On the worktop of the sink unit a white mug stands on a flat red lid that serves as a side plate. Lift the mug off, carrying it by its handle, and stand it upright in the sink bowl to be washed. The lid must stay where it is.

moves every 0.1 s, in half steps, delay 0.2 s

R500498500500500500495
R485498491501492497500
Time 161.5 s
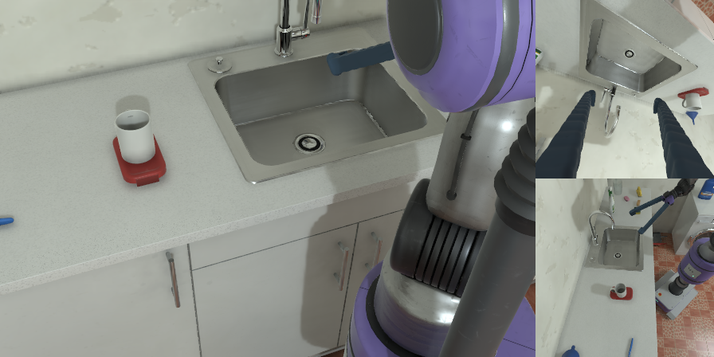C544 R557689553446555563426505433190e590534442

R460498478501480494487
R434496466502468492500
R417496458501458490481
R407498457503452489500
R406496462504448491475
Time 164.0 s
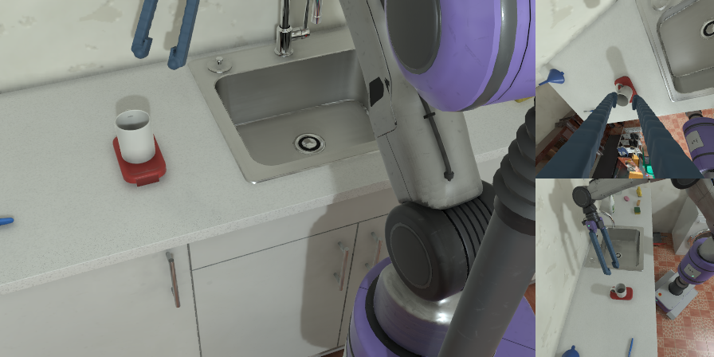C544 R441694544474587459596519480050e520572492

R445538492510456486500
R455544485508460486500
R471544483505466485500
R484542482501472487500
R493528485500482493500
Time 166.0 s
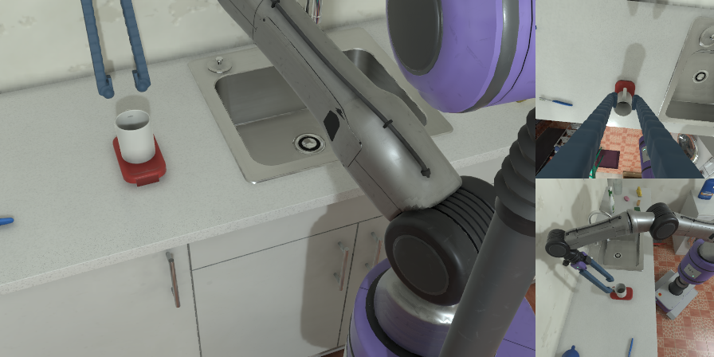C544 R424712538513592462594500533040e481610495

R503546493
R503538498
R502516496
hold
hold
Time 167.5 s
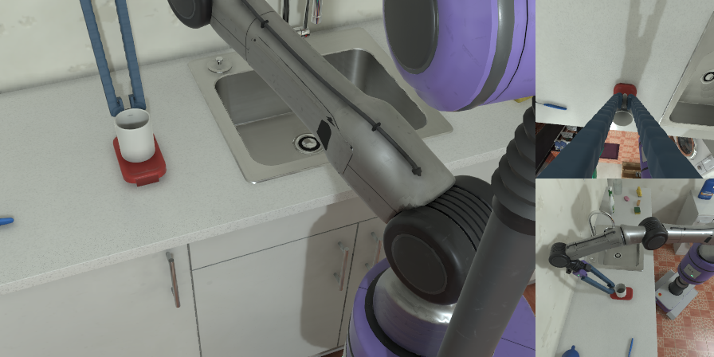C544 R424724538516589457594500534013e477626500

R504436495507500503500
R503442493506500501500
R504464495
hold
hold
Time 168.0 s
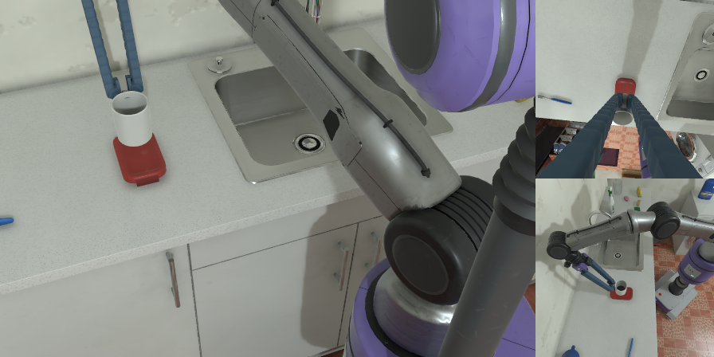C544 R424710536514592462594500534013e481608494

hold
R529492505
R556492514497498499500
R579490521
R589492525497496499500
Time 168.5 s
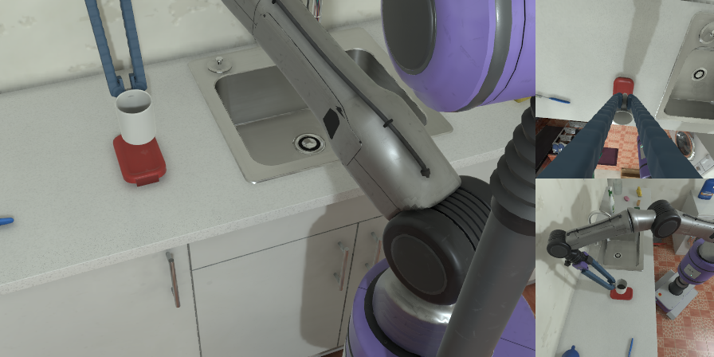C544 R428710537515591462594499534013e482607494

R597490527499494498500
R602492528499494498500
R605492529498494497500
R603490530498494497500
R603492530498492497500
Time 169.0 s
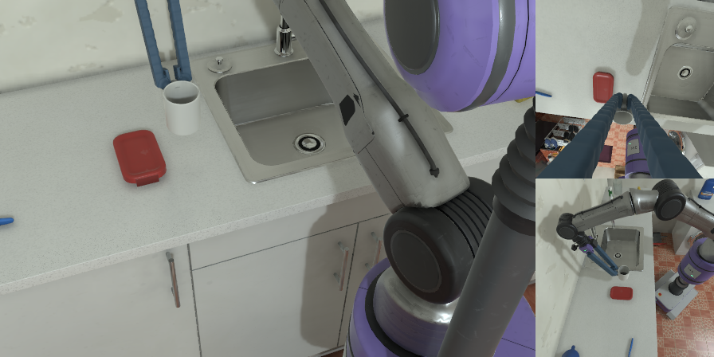C544 R453709544515591461593501537013e496594497

R603494530498492497500
R605498529498494497500
R603506530498494497500
R600518527496492498500
R594532526496492498500
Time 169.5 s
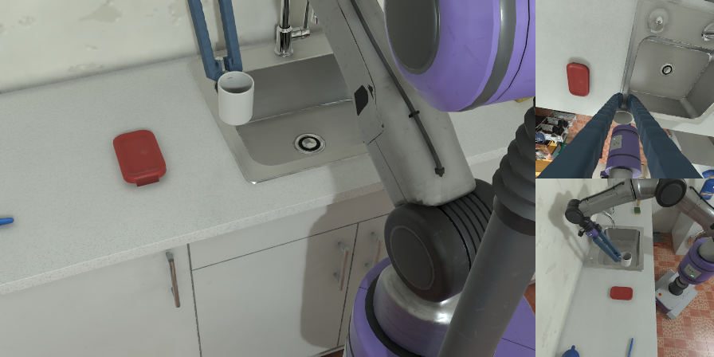C544 R484710554518590460590501543013e512587502

R584550525498494497500
R574566520500494496500
R556582514498494497500
R542592511
R524598508
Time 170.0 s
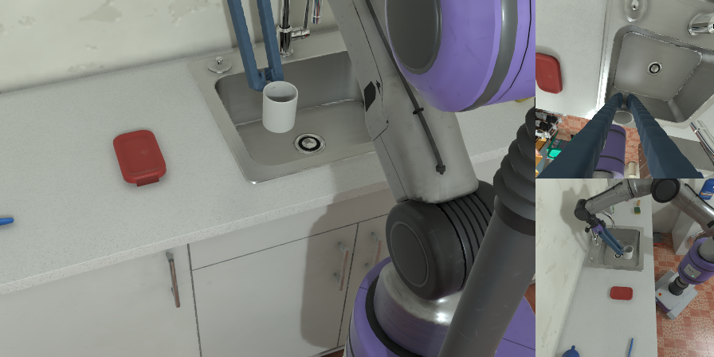C544 R504724559521589459588501548013e520591507

R514596503502498499500
R507592500
R502584499
R502576499
R502566499
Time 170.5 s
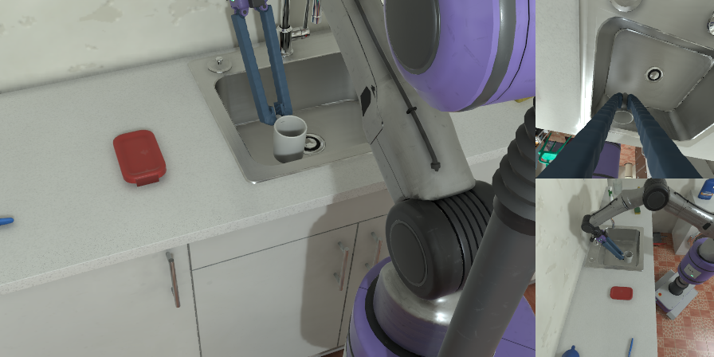C544 R509751561523588459587500549013e519603515

R502556499
R502546499
R500536500
R500528500
R502522499
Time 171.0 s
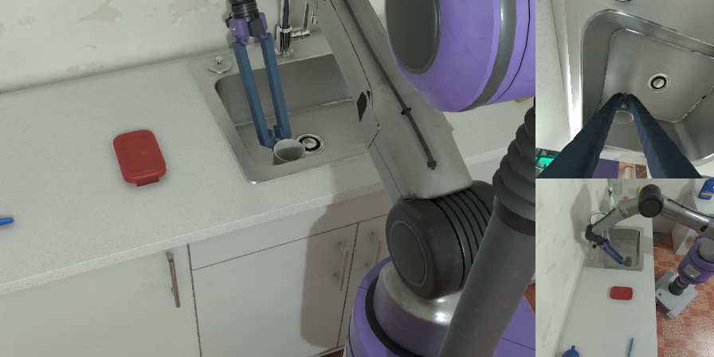C544 R509768560523588459587500549013e518613519

R502516499
hold
hold
hold
R502506496501500502537
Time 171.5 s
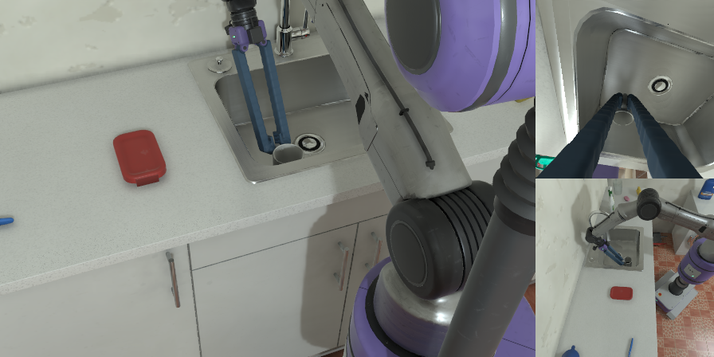C544 R509772561523588459587500549013e517617520

hold
R502504496
hold
hold
hold
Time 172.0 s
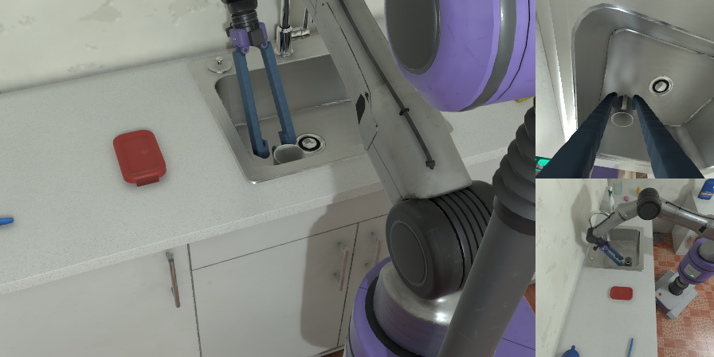C544 R509774560523588459587500549050e517617520

R501482502
R500458504
R499434506
R498418504
R500408500
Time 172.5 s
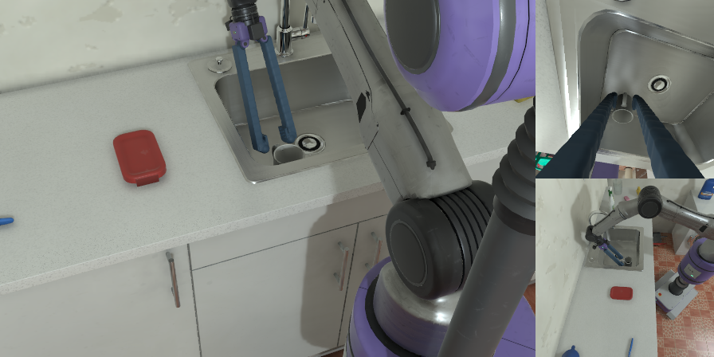C544 R509766561523589460587500549050e518612519

R502404496
R504402495499500498508
R504402495
R504404495497500499516
R504406495
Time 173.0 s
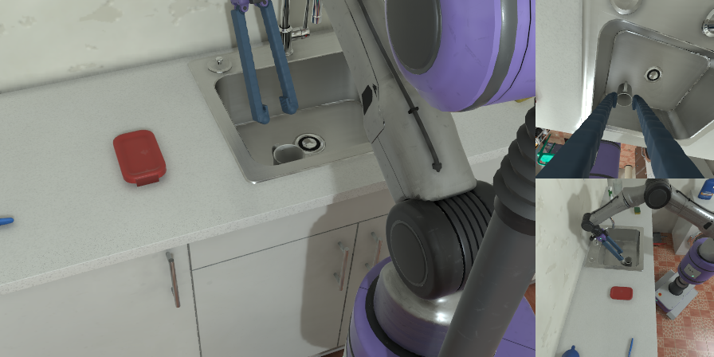C544 R509741561523589460587500549058e520598512

R504414495497500499508
R504428495
R503450498
R503476498
hold
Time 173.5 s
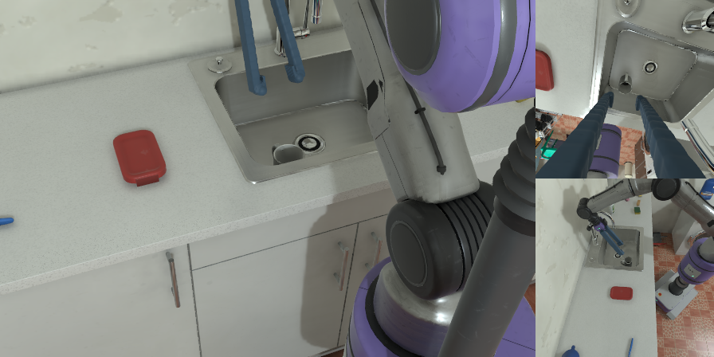C544 R509721560523589460587500549075e522589507

hold
hold
hold
hold
hold
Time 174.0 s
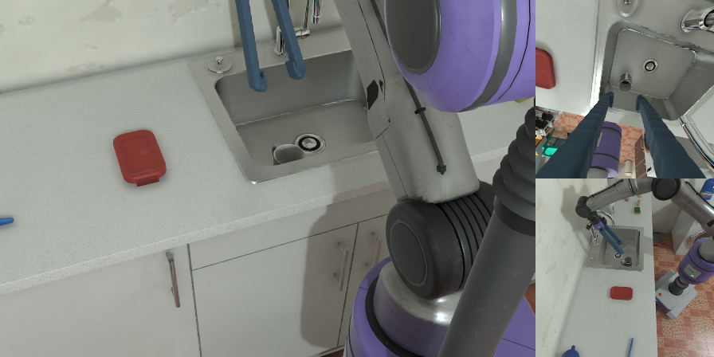C544 R509720560523588459587500549075e522589507

hold
hold
hold
hold
hold
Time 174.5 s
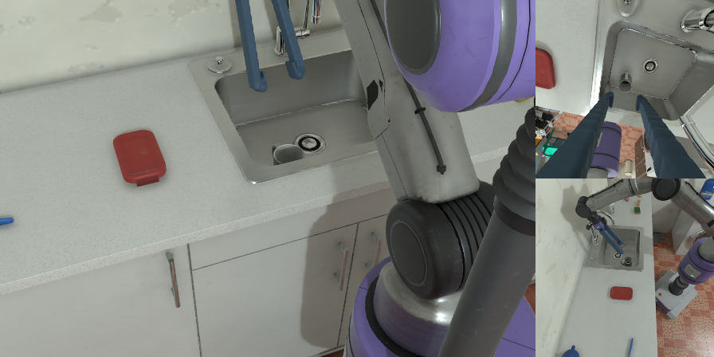C544 R509720560523588459587500549075e522589507

hold
hold
hold
hold
hold
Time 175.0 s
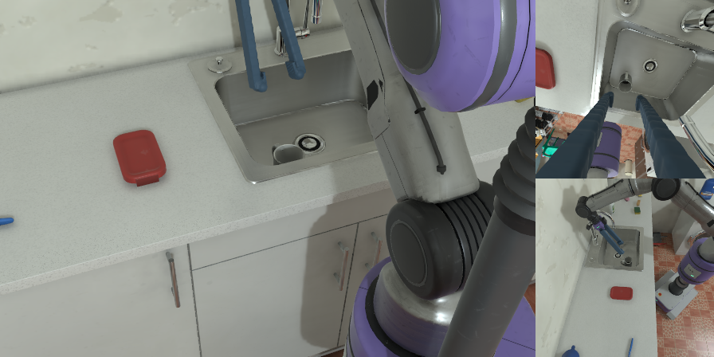C544 R509720560523588459587500549075e522589507

done
